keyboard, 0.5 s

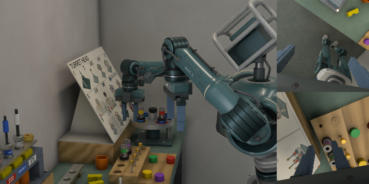R -39 520 1741, -2 100 0, 95 2 -31, 34. L 102 377 1234, 0 100 0, -16 0 99, 110. Base. Camera 1670, 0 23 97, 100 1 0

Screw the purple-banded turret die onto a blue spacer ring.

R> a9 f33 s38 q32
